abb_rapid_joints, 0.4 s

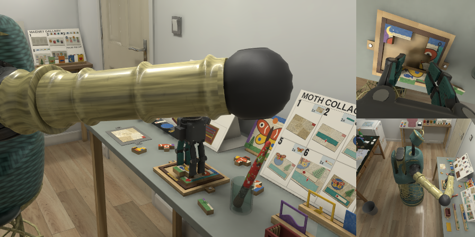R joints 110 58 61 129 91 74 -107, 566 -229 855, 0 0 -100, -8 -100 0, 58. Torso joints 584. Camera -67 -1032 1355, 56 76 -33, 81 -59 1
MoveAbsJ [110.1,57.6,60.6,129.0,90.6,73.9,-106.8], vmax, fine, tool0;
g_MoveTo 58.4;
Set_torso [583.7];

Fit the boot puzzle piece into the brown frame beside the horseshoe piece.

MoveAbsJ [109.6,57.5,60.2,128.7,90.0,73.5,-106.8], vmax, fine, tool0;
g_MoveTo 52.5;
